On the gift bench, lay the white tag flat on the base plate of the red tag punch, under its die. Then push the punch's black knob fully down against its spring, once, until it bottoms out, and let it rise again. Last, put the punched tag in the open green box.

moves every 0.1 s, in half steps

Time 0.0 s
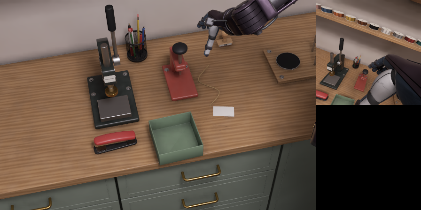C549 R523730503459591501491495599080t513490603i518589604m503590605r489590602l476588586e603678508

R500500498
Rm500499500
Ri498500500m500484499r500491501l500498501
Ri496500500m500463488r500464495l502480506
Ri496500500m501454468r502447472l505455497
Ri497500500m502466464r502458456l506449473
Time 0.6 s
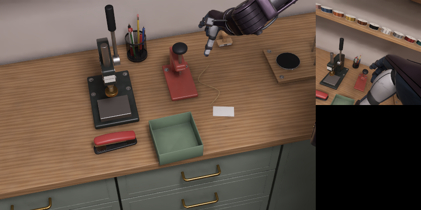C549 R523730503459591501491495599064t513490603i514589604m504544583r490541585l480552588e603678508

Rm501485474r502482464l503469461
Rm501496489l501491472
Rm500499494l500501487
Rr500500496l501501495
hold
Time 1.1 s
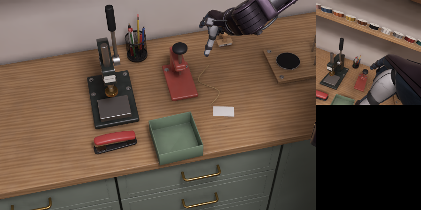C549 R523730503459591501491495599060t513489603i513589604m505536563r491533557l482533551e603678508

R497506495496500499500r500500498
R495516489490500501500r500500499
R492528483480500501500
R489538476471500502500
R486548470464502501500e474520543
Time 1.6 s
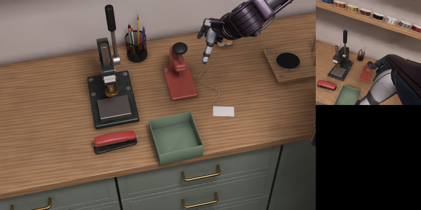C549 R521736499458590488492510599060t513489603i513589604m505536563r492533556l482533550e601679511

R487554462455504502500e469528550
R489560452445506500500e466534558
R491560446438510497500e465542562
R494558441432514495500e462550567
R499556435424520493500e461562573
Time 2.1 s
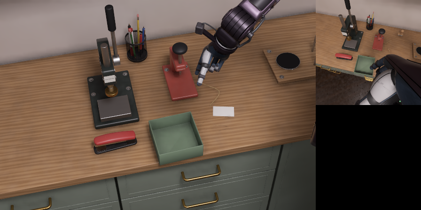C549 R519750486457574449500557582060t513489603i513589604m505536563r492533556l482533550e592688525

R501550434417526488500e463572578
R503542434410532481500e465584580
R504530440406538477500e470594581
R504520446403544470500e475606579
R502510458400548462500e483616576
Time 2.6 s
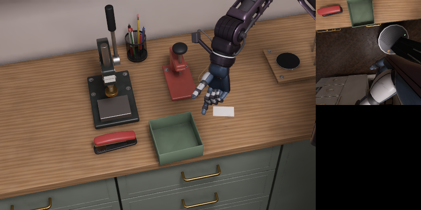C549 R519757470444531423533594513060t513489603i513589604m505536563r492533556l482533550e583709544

R500502472398552451500e492628574
R495498489397554445500e503636567
R493496509395556439500e516642561
R488500529396558433500e529642553
R485508546395556429500e542642544
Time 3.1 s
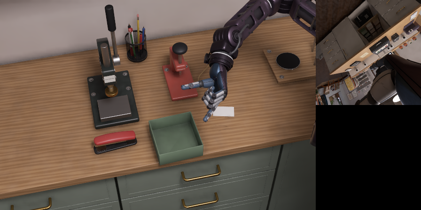C549 R516756473417505444553538424060t513489603i513589604m505536563r492533556l482533550e585741559

R485518565393554424500e554644534
R485530581394554422500e567638526
R489546593396552423500e578628517
R496560600395550425500e590620509
R505574608397550427500
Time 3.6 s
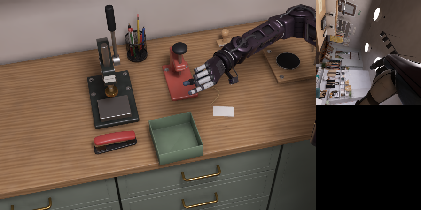C549 R513767496409529472505437422060t513489603i513589604m505536563r492533556l482533550e602773566

R515588609401550430500
R527596607406550436500e604578490
R538602604409550441500e605562486
R549604600413550445500e605548484
R558606593418550450500e601536482
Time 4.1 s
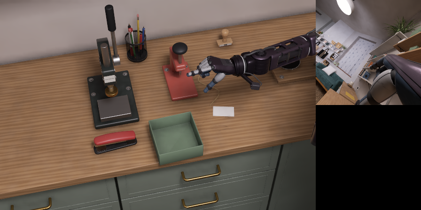C549 R522793523421555474443418498060t513489603i513589604m505536563r492533556l482533550e628791564

R565602582427550455500e593524483
R570596575433548460500e587514482
R573590567441546463500e581504483
R575582557448546468500e573496486
R574574549454544471500e564492487
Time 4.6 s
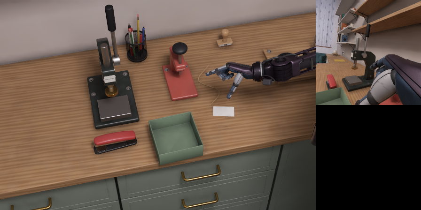C549 R541815540429564472435454560060t513489603i513589604m505536563r492533556l482533550e649794560

R571564542459540476500e556490488
R564556535467534479500
R557546528474530482500
R549538523478526485500
R540528516484522488500
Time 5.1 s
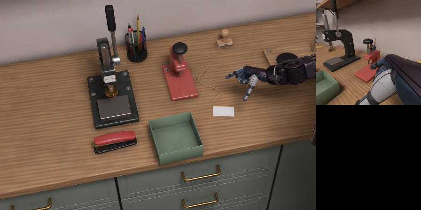C549 R556828549432568473449482584060t513489603i513589604m505536563r492533556l482533550e661791557

R531520512489516490500
R519514507493510493500
R510508501497506495500
hold
R498498498
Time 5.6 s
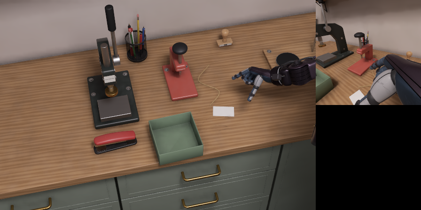C549 R560830550433570475455488588060t513489603i513589604m505536563r492533556l482533550e663790557

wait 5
R496500497
hold
hold
hold
R500500498498506502500t500508501i500492501
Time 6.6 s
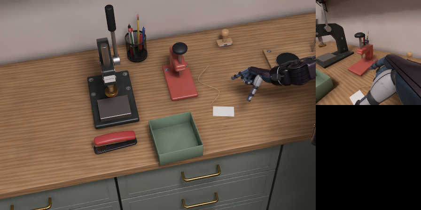C549 R559830550433570475454488588060t513489603i513589604m505536563r492533556l482533550e663790557

R500500498496512501500t500511497i500489497
R501502496496520501500t500511494i500486490
R501502496494528501500t500512488i500489487
R501504496492534503500t500509496i500497500m500500499
R499504496492538503500t500514497i501490499m500500498r500500498l500500498e484546468
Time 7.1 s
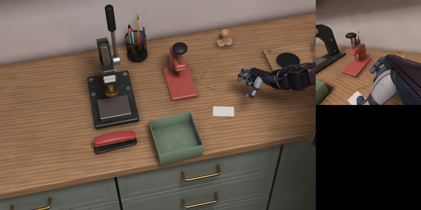C549 R560830550428567484472492596033t513508595i513571595m505536563r492533556l482533550e662797552

R497510495490538501500t500502496i500499496m501500500r500501500l500499500
R494518497490538499500t500505498i501493496m500500499r500501499l500500499
R490542499493536495500t501512497i502488496m500500498r500500498l500500498
R484566498493532491500t500496498i500503498m500500501r500500501l500500501e463562436
R480580497496520487500t499493498r500500501l500500501e464554436
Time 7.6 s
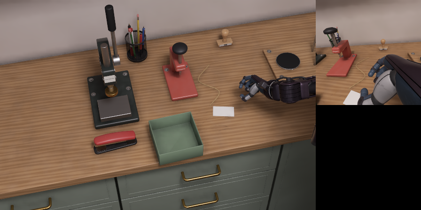C549 R558838550427569502502499600017t513519592i514560592m505536561r492534554l482533548e655810540

R480578497498508488500t499490498
R484562498499500490500t500496499i499504500
R490542499499500492500
R494522499
R496508497500500498500
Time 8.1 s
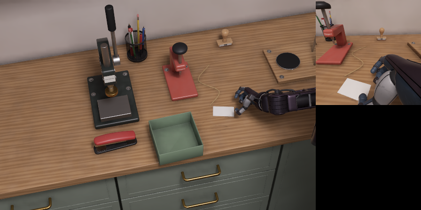C549 R555853550433574504506501600031t513509591i513570591m505536563r492534555l482533550e650816533

R498500498
hold
hold
R492508501500500498500
R482518501501500494500
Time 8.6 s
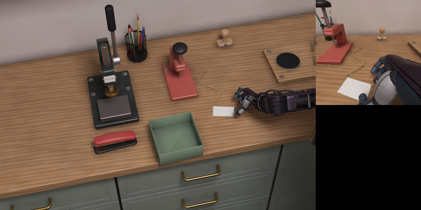C549 R554854551434575504506500600031t513509591i513570591m505536563r492534555l482533550e649816533

R473530502499502490500
R469538504500502488500
R471538504499502490500
R480532501e472504498
R488526498
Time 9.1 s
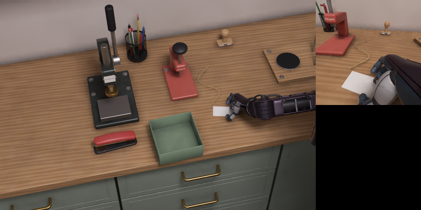C549 R548862551439579504507500600031t513509591i513570591m505536563r492534555l482533550e640819531

R494520499
hold
R498508498t500504500i500495500l500500501
Rt500505500
hold
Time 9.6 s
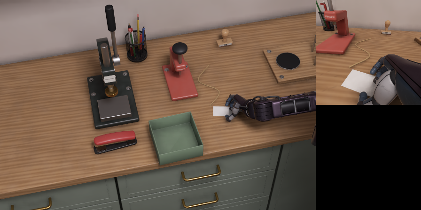C549 R548864552440580505507500600026t514513591i513566591m505536563r492534555l482533550e639819531

Rt500505500i501495500
Ri501495500
Rt499501499i500498499m500500499
Rt499503499i500495499m500500498r500500499l500500499
Rt500507499i501493498m500500497r500500497l500500498
Rt500507499m500500497l501500498
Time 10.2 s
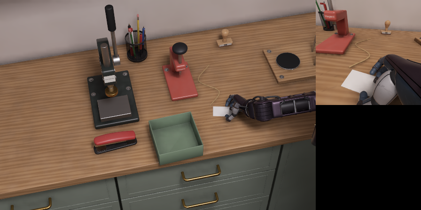C549 R548864552440580505507500600025t514513591i513565591m505536561r492534554l482533549e639819531

Rt500508498i501492498m500500497l501500498
Rm500500497r500500498l500500498
Rr500500498l500500498
Rm500500497r500500498l500500498
hold
R498500498m500500498r500500498l500501498
R498488498
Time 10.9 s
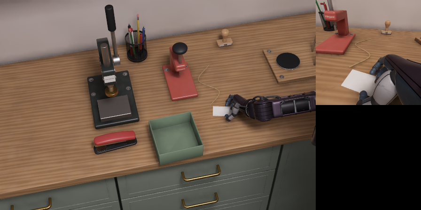C549 R548864552440580504507500600025t514513591i513565591m505536555r492534550l483533545e639819531

R493470505499496504500m500501498r500501498
R490454517501492510500t499504499i501494498l500501499
R481448536500488516500t499502499i501496499
R472450559500484516500m500500501r500501500l500500501e504468555
R465462580501482510500m500500502r500501501e493462566
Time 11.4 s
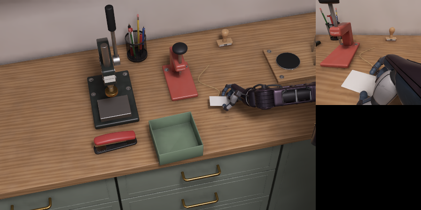C549 R544854558433574499499501600025t514513591i514565592m505537553r492535548l482535544e640815538

R462478596501480504500t500503499i500495499e481458566
R458492597500482500500t500504499e467458560
R452498594501482496500t500505499i501494498r499500499
R450502582501484492500i501493498m500500499l500501499
R447506563502486488500t500506499m500500498r500501498
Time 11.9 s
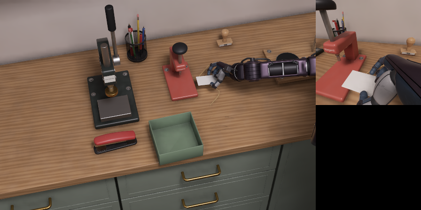C549 R533851581434574489484500599025t514513591i514565592m505537555r491535549l482535544e631805552

R452510540504488486500t500507499i501492498
R462508523504492488500l500500499
R476506513501496492500
R489502505501498496500t500506499i501493498
Rt500504499i500496499
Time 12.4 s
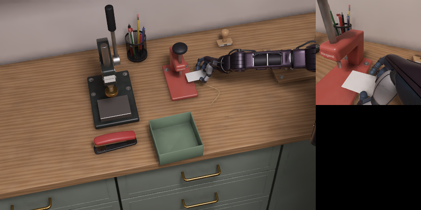C549 R525853588441580486478500597025t513513591i514565592m505537553r492536547l482535543e619802554

Rt500503499m500500501r500499501l501500501
Rm500500502r500499502l501499502
hold
Rm500500502
R501498496
hold
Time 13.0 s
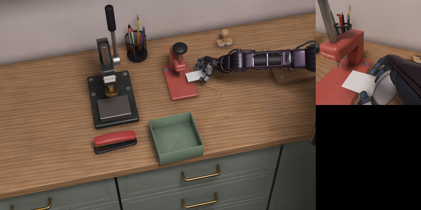C549 R525853588441580486478500597025t514513591i513565592m505537556r492535549l482534545e619802554

R503498496
hold
hold
hold
R485502494
R469508490500502500500
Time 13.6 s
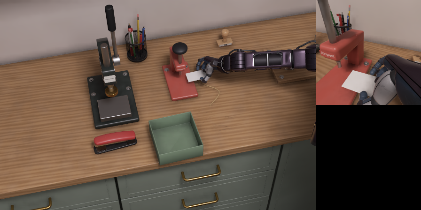C549 R525853588441580486478500597025t514513591i513565592m505537556r492535549l482534545e619802554

R452512483
R444516482502504500500
R446518482r500500501
R454518485t500504499i501495499
R471518490500502500500t500505499i501494498m500500499r500500499l500500499
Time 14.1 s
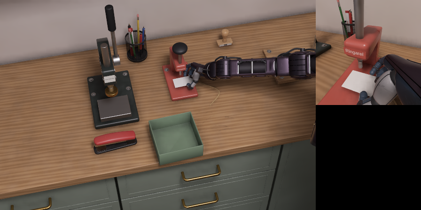C549 R512858584441580488480500598025t514513591i513565592m505537556r492535550l482534545e604803547

R487516494t500504499i501495498m500500498
R497510495i500496499
Rm500499500
Ri500495499m500500501
Rt500505499m500501500
Rt500506499i501494499m500501499r499501499l500501500
Rt500503499i500497499m500500499
Rt499500500i499500500m500499500r500499500l500499500
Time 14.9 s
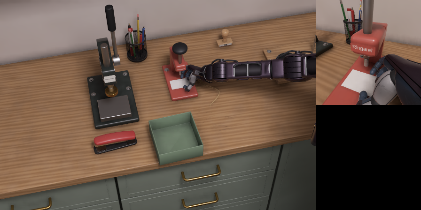C549 R510860584440579488480500598026t514513591i514565591m505538554r491536548l482535544e601803545

Rt499498500i499502500m500499501r501499501l500499500
Rt499496501i500504500
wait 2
Rt499497501
hold
R504496499t498496501i499501501
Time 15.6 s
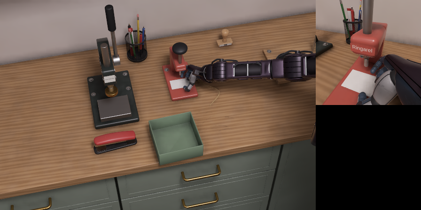C549 R510860584440579488480500598030t515510591i513569591m505537555r492535549l482534544e601803545

R512484500500500502500
R528468504499500504500e548498529
R548454507499500504500t500501499m500500503r500500502l500500501e571496540
R557438510499502504500t500506499i500495500m500500507r499499507l501499506e581490544
R553420509499504506500i501495500m500500507e579484541
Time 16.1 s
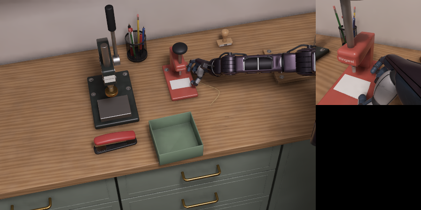C549 R518851585439578488481500598031t513509591i513569592m505536558r492534551l482533546e614802552

R537400507499508510500t500504499e561478537
R518390504499510510500i501495499r500500501e538476530
R505386505499512510500t501504500i501495500e519474525
R499384504498514512500t501504500i501495500e507474523
R490388501498514512500i500495500
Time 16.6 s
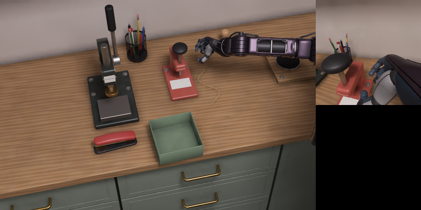C549 R523825588431572493490500600020t514516591i514560592m505537563r492534556l482533550e623796559

R476392499499514510500i500495500
R454420494499510508500t500502500i500495500
R435460487t500504500i500495500
R433492485t501504500i501495500
R447502487t501504500i501495500
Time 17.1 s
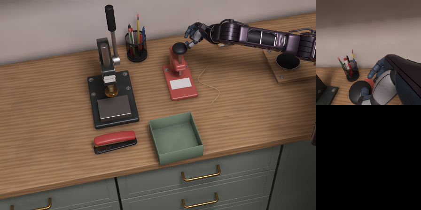C549 R511809586427568498497501600012t514520591i515553592m505537563r492534556l482533550e610794558

R469502492t501504500i501495500
Rt500504500i500495500
Rt500504500i500495500
Rt500504500i501495500
R501500496t500504499i501495499
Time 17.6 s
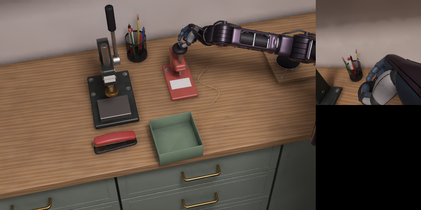C549 R507809586427568498497501600002t515526591i516545592m505537563r492534556l482533550e606793557

Rt500504499
R501502496t500504500
R500506498t500504500
R500514498t500505500
R501522496t500505500e504504499
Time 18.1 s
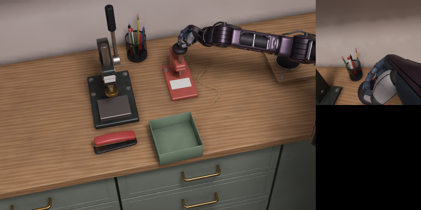C549 R507811586427568498497501600000t515532591i516542591m505537563r492534556l482533550e606794556

R501528496t500505500
R500532498t500502498i500498499m500500499
R500536498t500502498i500496499m500500497r500500498l500500498
R501542496i500496498
R501546496m500500497r500500497l500500498
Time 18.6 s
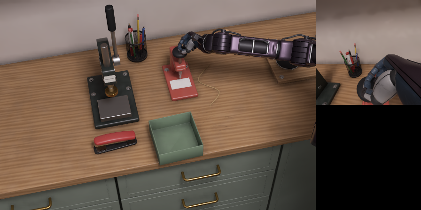C549 R507819586427568498497500600000t515533590i516542592m505537560r492534554l482533548e607796554

R501548496t501507496i502493495l500501499
R501548496t501514491i503486490m500500498r500500498l500501498
R501552496t502519487i504483486m500500497r500500498
R501568496r500500498l500500498e498514486
R500582498499502496500m500500497r500500498l500501498
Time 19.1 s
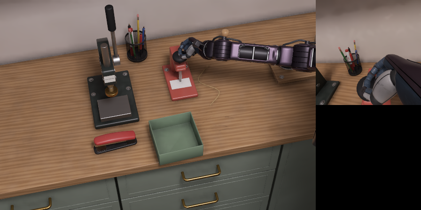C549 R507824586425566499497499600000t517534589i517542589m506537556r492534551l482534546e606799552

R500592498r500500498
R489508507498500498500i503483489m500500498r500501498l500501498
R489508509498500498500m500501498r500501498
Rt501518489
Ri504483487r500501499
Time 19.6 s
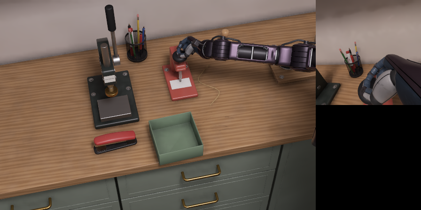C549 R506824587424565499497498600000t517534589i517541590m506538553r492535548l482535543e606799552

hold
Rt501519487
R498518498r500501499
R498514500t501518487i504484487
Ri504485487
R498512500t501517487
R498510498i504486487
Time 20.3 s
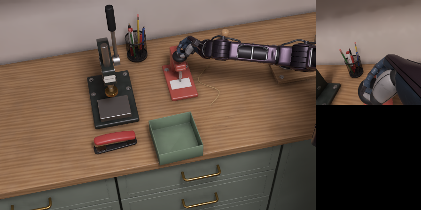C549 R506823587424565499497498600000t517534589i516541590m506538553r492536547l482535543e606799552

R498508498t501516487
R498506498i504487487
R500504498t501515487i504487488
R500502498t501515488i504488489
R500498498t500512490i503490491m500501498r499501499l500501499
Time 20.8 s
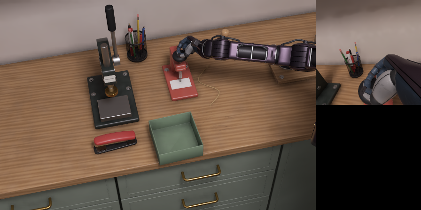C549 R506823587424565499497498600000t517534588i517541589m506538553r492536547l482535543e606799552

R503484496498500498500t500507494i502494495r499501498l500501498e501488508
R505468497499500496500t499502498i501499499m500501498e502482514
R505448495499500496500t498497501i500503502m500501498r500501498e501476520
R513438496499500496500t498496502i500505503m500499500r500501500
R536440499497500495500t497490503i498511504m500498503r500499503l500500502
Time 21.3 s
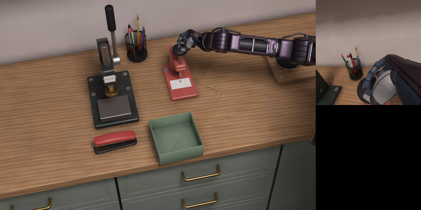C549 R507814586426567498497499600000t516532588i517544590m506539550r491537545l481536541e607795556

R564460507499500496500t498483504i497521503m500497507r500498506l501498505
R581500509501496496500t497479502i496525501m500499507r500497509l501497506
R581542509501492494500t498484500i498518499m500500505
R556580502499486494500i499508498m500500505
R527604494501482492500t500497499m500500505r500500502l500500501e537516493
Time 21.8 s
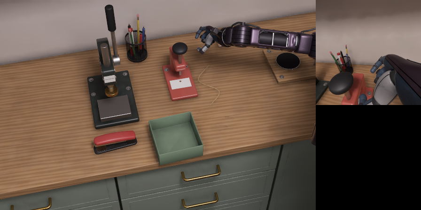C549 R524818589429570494492500600033t512508591i513572592m506537559r491534554l482533547e623795560

R509614491501482490500l500500501
R503612492501484490500i500499500l500500501
R495602491501488490500l500500501
R487584490501494490500t500501500l501500501
R483560492501498492500i500499500l501500501
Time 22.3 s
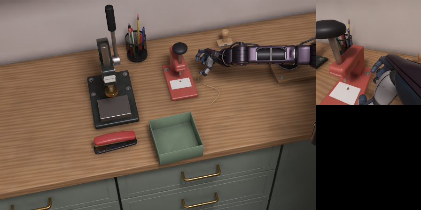C549 R524844587436576487481501598033t513508591i513571591m506537563r491534556l482533549e622801555

R485538494501500494500
R492518497503500496500t500501500i500499500l500500501
hold
hold
hold
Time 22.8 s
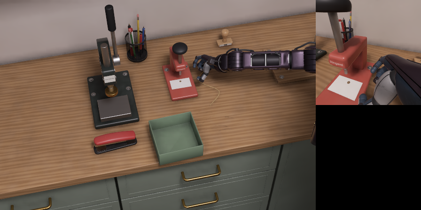C549 R522850586439578487480500598031t512509591i513570592m506537563r491534556l482533550e618802553

R499500496
R487506494
R475514492500500498500
R461524488501502496500
R453530487501502494500
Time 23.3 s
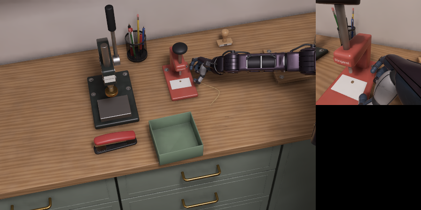C549 R518852585439579488481501598031t512509591i513570592m506537563r491534556l482533550e612803550

R455530488
R465530489502502498500
R481526493502502498500
R490520497
R498512498
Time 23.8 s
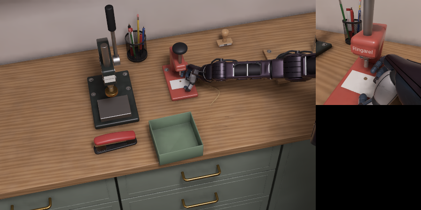C549 R510859584441580489482500598031t513509591i513570591m506537563r491534556l482533550e601802544

hold
hold
Rt499502499i500495500
Rt500504499
Rt500505499i500495500
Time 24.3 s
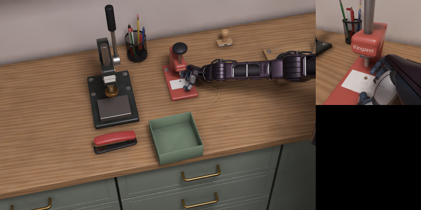C549 R510860584441580489482500598026t514512590i513566591m506537563r491534556l482533550e600802544

Rt500505500i500495500
Ri500495500
Rt499501500i500498500m500500499
Rt500504499i501495499m500500498r500500498l500500498
Rt500506499i501493498m500500497l501500498
Rm500500497r500500497
Rt500507499i501492498m500500497l501500498
Rm500500497r500500498
Rr500500498l500500498
Rm500500497r500500498l500500498
hold
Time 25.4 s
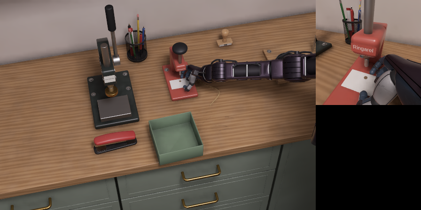C549 R510860584441580489482500598025t514513591i514565591m506537556r492534551l482533546e600802544

R505496497m500500498r500500498l500501498
R511484495m500500498r500500498e524498519
R526468489499500504500t499506499i500494499m500501498r500501498
R547460478497500506500t499504499i500496499l500501499
R559456466497492508500i500495499r500501499
